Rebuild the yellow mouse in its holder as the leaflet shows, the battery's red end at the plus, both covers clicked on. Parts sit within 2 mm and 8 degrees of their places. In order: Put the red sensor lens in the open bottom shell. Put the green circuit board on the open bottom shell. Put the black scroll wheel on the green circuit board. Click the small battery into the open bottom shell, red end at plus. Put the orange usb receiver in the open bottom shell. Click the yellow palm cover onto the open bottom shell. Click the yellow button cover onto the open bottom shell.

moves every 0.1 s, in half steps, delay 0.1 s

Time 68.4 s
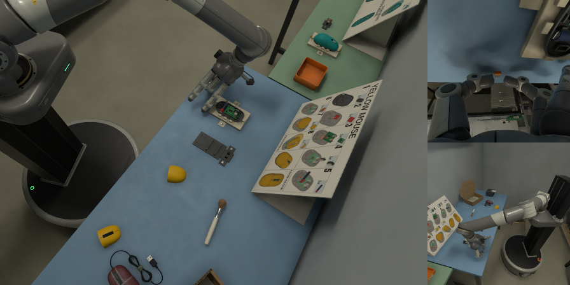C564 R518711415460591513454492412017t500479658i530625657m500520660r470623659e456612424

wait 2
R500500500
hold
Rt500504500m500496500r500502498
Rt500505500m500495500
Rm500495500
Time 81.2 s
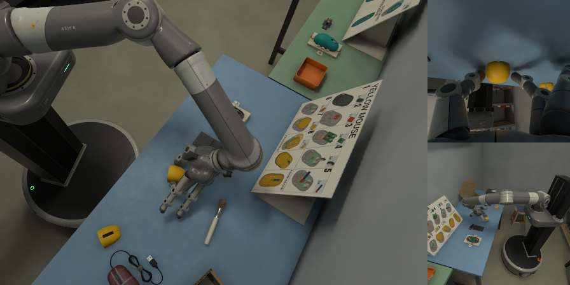C564 R490708323436577505486496401051t500461676i530625657m500535678r470625657e470613382

Rt500504498i500495504m500492498r500495505
Ri500492507r500493506
Rt500506499i500492507m500490498r500491507
Ri500492506m500491498r500493506
hold
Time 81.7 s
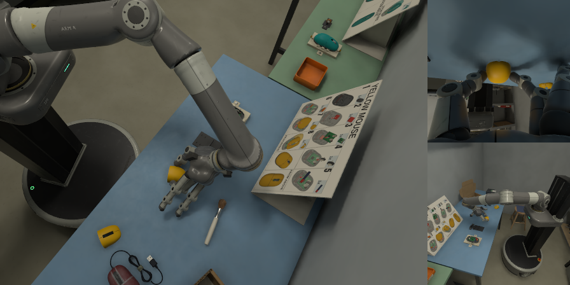C564 R490708323436577505486496401046t500463676i530617663m500532678r470614666e470613382

Ri500495504r500499501
R500498500t500508498i500493505m500489497
R500490500t500509498i500492505m500487497r500497502
R501480502500498500500i500496503r500497502
R504466505503494497500i500497502r500498501
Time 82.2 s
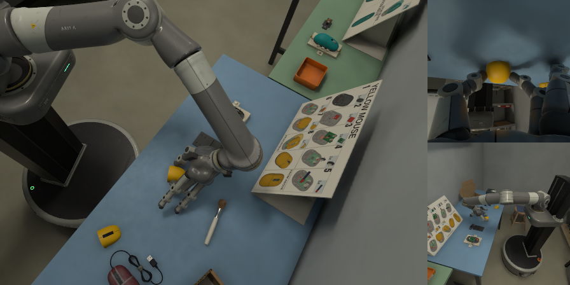C564 R490707323436577505486496401045t500464676i530608670m500532678r470611669e470613382

R508456514508484491500i500497502
R517448531517468481500i500499500r500501499
R526448547523454473500e464414550
R530456556525444470500i500499500
R531466560522438469500i500496502
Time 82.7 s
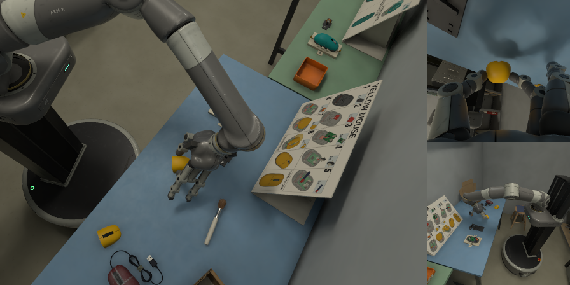C564 R495694331449586501515510402045t500464676i530605672m500532678r470603673e462592392

R531474560518434468500i500494503
R531478560514432469500
R533484559509432473500i500496502
R533488559505432474500i500496502e443440533
R531490560501430475500e442446531
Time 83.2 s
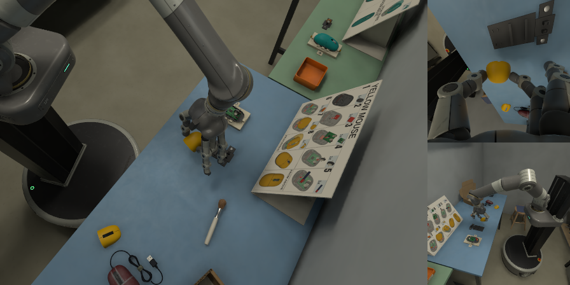C564 R504689345475596491569511429045t500464676i530599674m500532678r470603674e450575400

R531492560497430476500e443450525
R531496560493430477500e447456519
R531498558488430479500e452464520
R531500558484430480500i500498500e456472521
R531504560480432481500
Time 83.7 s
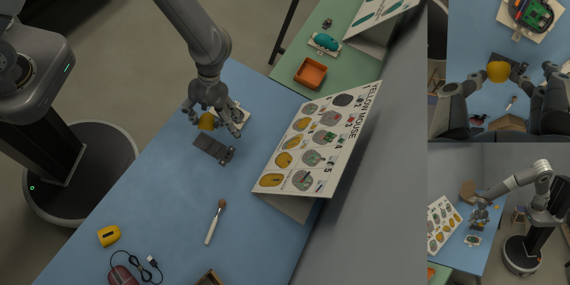C564 R513687361506598481599491489045t500464676i530597676m500532678r470603674e435562407

R531508560476432482500
R531510558470432483500
R531514558467436485500
R533520557463440486500
R531528551461444488500
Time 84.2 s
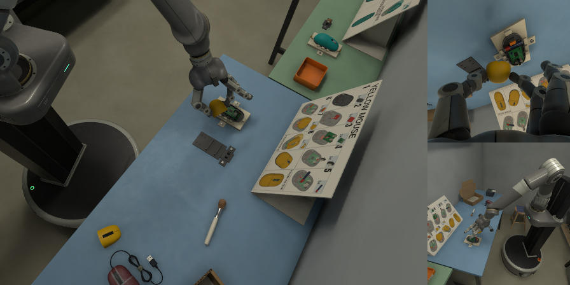C564 R523690379540587472579483559045t500464676i530595676m500532678r470603674e426563420

R525534543466454489500
R516536529477470492500
R508532514486484496500
R505524503493494498500
R500516500498498499500
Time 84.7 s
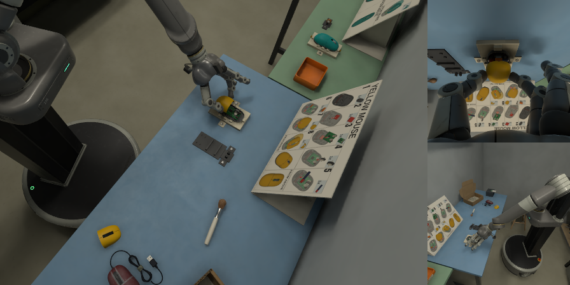C564 R529698388555577468555496583045t500464676i530595676m500532678r470603674e426575434

R499508498
hold
hold
hold
R500502500
R499506498501500502500
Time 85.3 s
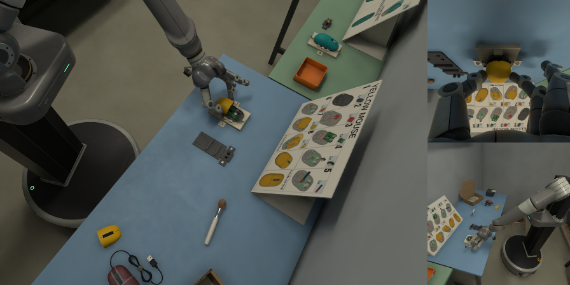C564 R529700388555577467555496583045t500464676i530595676m500533678r470603674e426576435

R501508498
R501506498
R498506501
R498506501
R500508500
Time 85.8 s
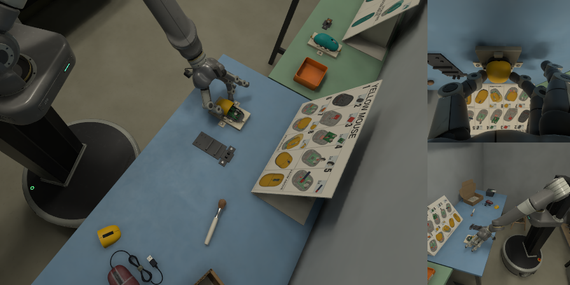C564 R529702387555577468555496583044t500464676i530595676m500532678r470603674e428577435

R500510500
R500512500
R500516500
R500520500
R500520500
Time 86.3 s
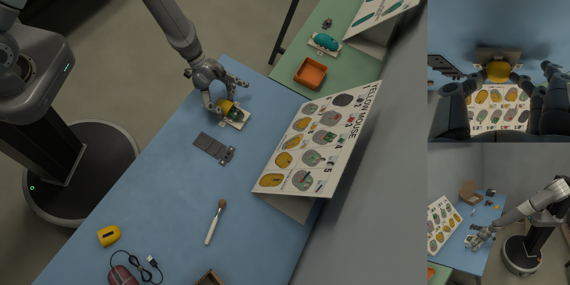C564 R529702387555577467555496583044t500464676i530595676m500532678r470603674e428578435

R498520501
hold
hold
R500510500t500504499m500494499r500503498
R498502501t500501500m500499500r500501500
R500500500t500499500m500501500
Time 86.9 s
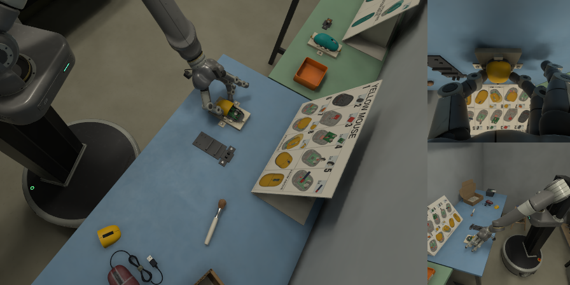C564 R529702387555577467555496583045t500464676i530595676m500532678r470602674e428577435

R500500500t500497500m500503500
R500498500t500496500m500504500
R500496500t500492500i500509496m500509500r500506496
Rt500492500i500516491m500507500r500514491
Rt500495500i500517491r500517488
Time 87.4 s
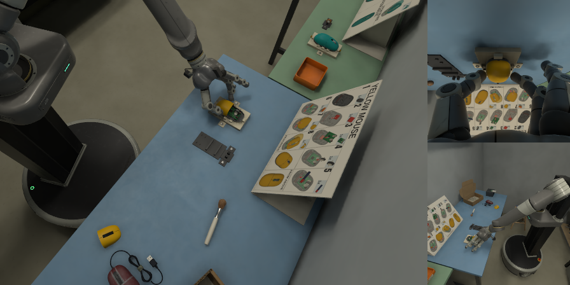C564 R529702387554577468555496583054t500460676i530596675m500537678r470604673e428577435

Ri500516490r500512491
Ri500513491r500510492
R499498498t500498500i500511491m500503500
R499484498i500508493r500504496
R497472497500498500500r500502498
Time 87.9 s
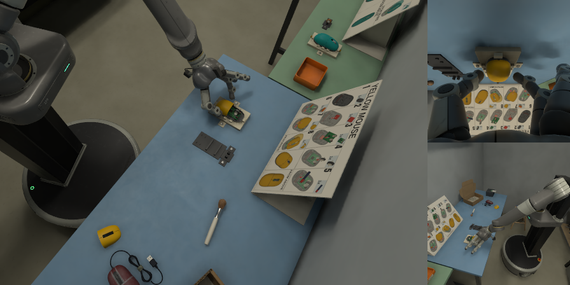C564 R529702387554577468555496583063t500455676i530619661m500542678r470622659e428577434

R488474487501496502500
R477482469501492504500
R461488444501486504500
R446490428504482505500
R435492419504478505500
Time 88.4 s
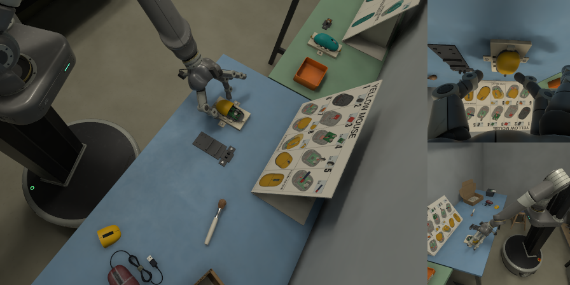C564 R522696379555579473548497588067t500454676i530624657m500544678r470624657e427563420

R434494415502476506500
R434496413502476506500
R434496413502478506500e498460397
R431498411504476505500e496470405
R429498410504476505500
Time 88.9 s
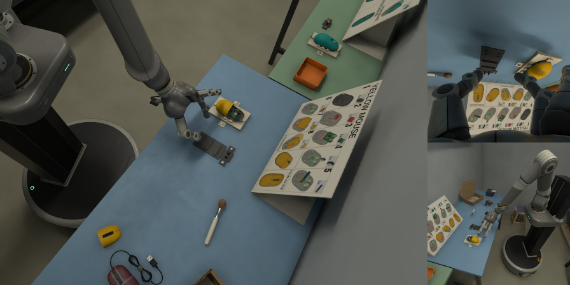C564 R506694358556581485530498596067t500454676i530624657m500544678r470624657e427552397

R430500408503476503500
R430500406502476501500
R430502408502476501500
R430502408502474501500e510506424
R430502406502474499500e515514427
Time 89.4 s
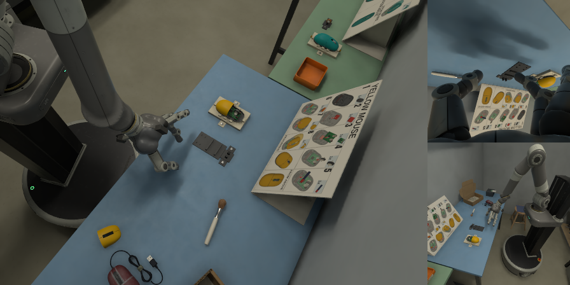C564 R485694331556583501503496600067t500454676i530624657m500544678r470624657e427549368

R430504408502476499500e516520425
R430504406502476499500e519526422
R430504406501476498500e518532418
R430506408501476496500
R430506408503476495500
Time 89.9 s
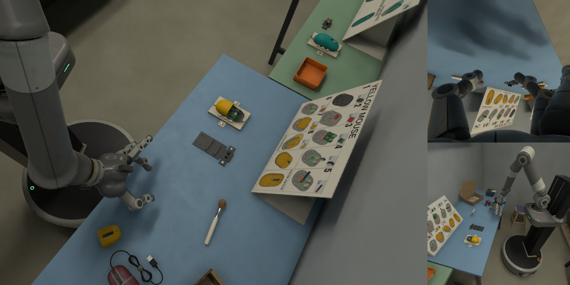C564 R467695309556582515481495598067t500454676i530624657m500544678r470624657e431554350

R430506408503476495500
R430508408502476493500
R434510415500478494500
R440512421500480494500
R454512440501484496500
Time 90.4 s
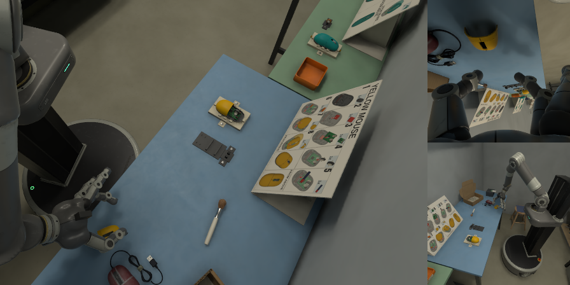C564 R446697282555578530457495590067t500454676i530624657m500544678r470624657e428569320

R470514459501490496500
R486510479
hold
R500500500500500500500
hold
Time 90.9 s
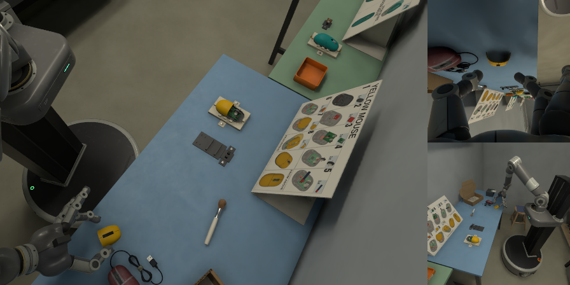C564 R440699274555576535451496587067t500454676i530624657m500544678r470624657e426574313

hold
R500514500
R500530500498500501500
R500534500
R500528500
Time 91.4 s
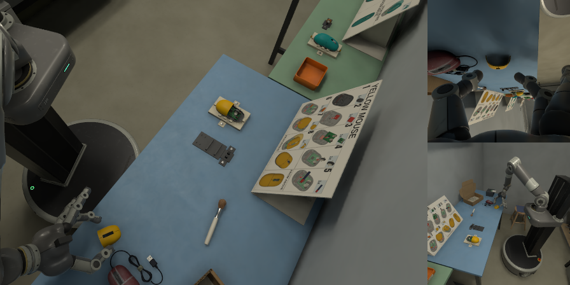C564 R440704274554577535451496587067t500454676i530624657m500544678r470624657e427577311

R500520500
R500514500
hold
hold
hold
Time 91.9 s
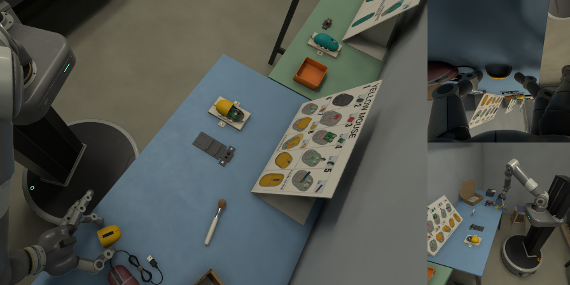C564 R440708274554577534451496587067t500454676i530624657m500544678r470624657e428579309

Rt500507500m500494500
Rt500512500m500488500
Rt500512500
Rt500511500m500489500
Rt500502500i500499501m500497500r500499501
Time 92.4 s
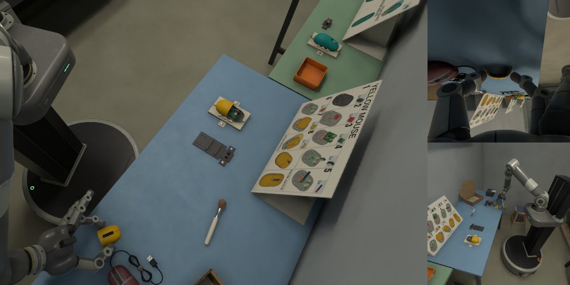C564 R440708274554577534451496587045t500465676i530624657m500533678r470624657e428579310

Rt500504499i500496504m500493499r500494505
Ri500493506r500493506
Rt500505499i500492506m500492498r500492506
Rt500505499i500492506r500492506
Ri500492506r500492506
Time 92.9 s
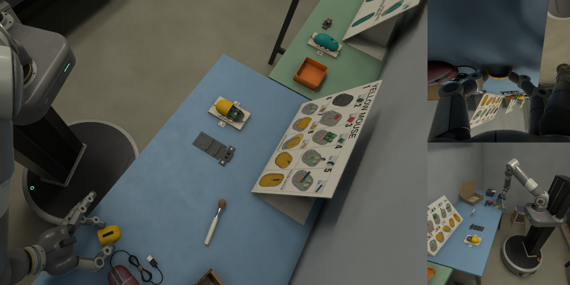C564 R440708274554577534451496587042t500466676i530617663m500531678r470617664e428579310

Rt500505499i500492505r500492505
R500498500t500507499i500492505m500491498r500492505
R500490500t500508498i500492505m500489497r500492505
R503480503i500492504r500492505
R507468510500502500500t500508499i500492504m500490498r500492505
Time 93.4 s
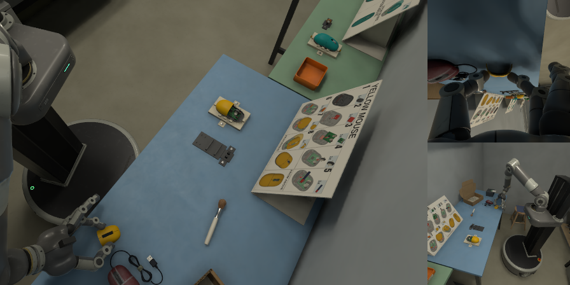C564 R441705274554577534451496587029t500471674i530604671m500524676r470604672e427578311

R519458522501506502500t500503500i500492504m500497500r500494503
R540454545499512504500t500497502i500520487m500507503r500518488
R560454566498518507500i500521487
R546470553499514504500r500519488
R517490522i500510492r500512490
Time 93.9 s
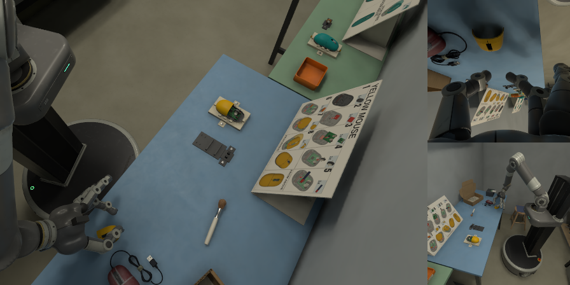C564 R451695286555579527461496592033t500471676i530619662m500527678r470618663e429564327

Ri500506495r500507494
R501500498500500500500t500499500
Rr500505496
R500500500r500503497
hold
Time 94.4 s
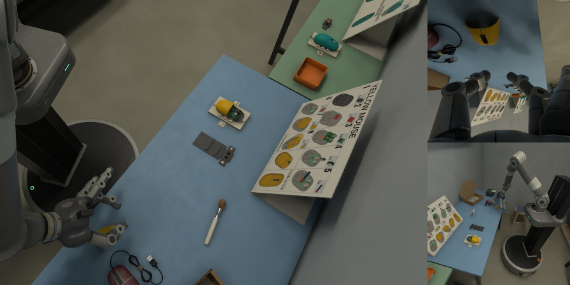C564 R451695286555579527462495592034t500470676i530624657m500528678r470624658e429563328

R497498497t500492500m500508500
R491492492499498498500t500485500m500515500
R479494479499494496500
R465504466499490496500
R459516460498490494500
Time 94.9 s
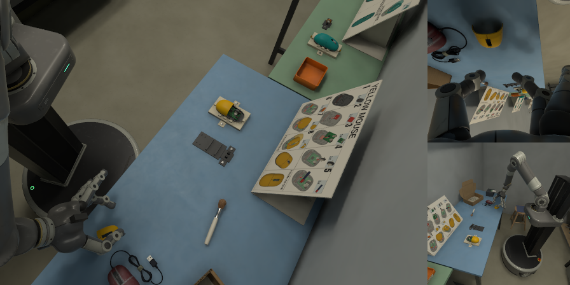C564 R447694282555578529458497590061t500457676i530624657m500541678r470625656e427565324

R461524459496490495500
R468524468497492497500
R479522479499496496500
R490516488499498498500
R495508497
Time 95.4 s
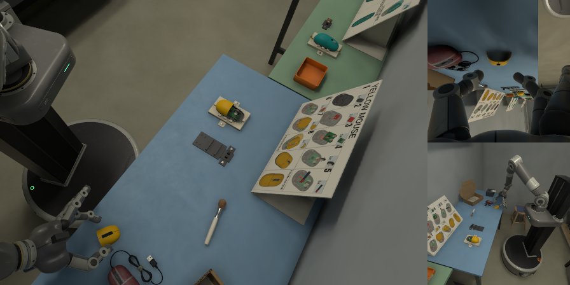C564 R440700274556576531452500588064t500455676i530624657m500542678r470625656e425573313

hold
hold
hold
R502516499
R502532499
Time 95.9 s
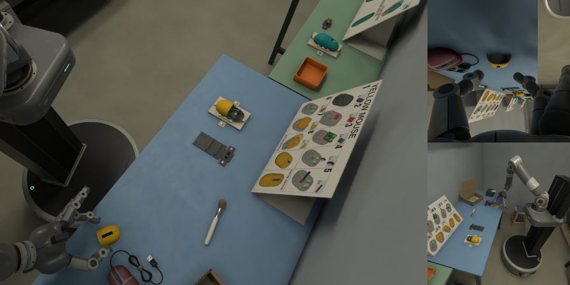C564 R440700274556577531452500588064t500455676i530624657m500542678r470625656e425573313

R500536500
R500528500
R498518501
R500510500
R500506500
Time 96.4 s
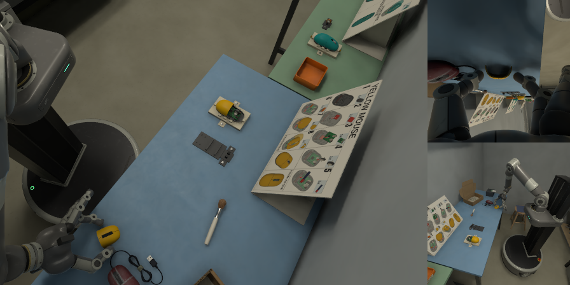C564 R440708274556576531452500588064t500455676i530624657m500542678r470625656e426578309

hold
hold
Rt500504500m500496500
Rt500512500m500488500
hold
Rt500512500m500489500
